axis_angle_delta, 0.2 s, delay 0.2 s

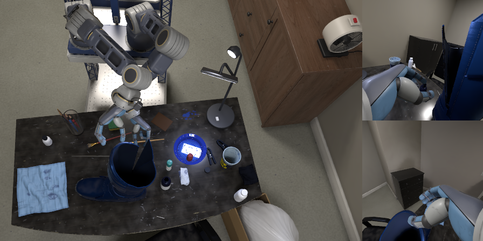R 864 81 1373, 70 15 -70, 19 -98 -2, 45, tips 12 11 104, 18 69 105, 3 68 105, -11 69 102. L 762 157 1066, 87 -12 -47, -14 -99 0, 12, tips 12 -22 104, 13 -57 105, 5 -36 62, -9 -34 55. Camera 1235 212 2364, -41 8 -91, 0 100 9

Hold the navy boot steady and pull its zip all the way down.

right position: 0.0 0.0 0.0; rotation: -0.06 -0.77 -0.63 0.1; thumb: -0.1 0.1 0.0; index: 0.0 0.0 0.0; middle: 0.0 0.0 0.0; ring: 0.0 0.0 0.0
left position: 0.9 1.2 1.4; gripper: 0.6; thumb: 0.0 -0.5 0.0; index: 0.0 0.3 0.0; middle: 0.0 0.0 0.0; ring: 0.0 0.0 0.0
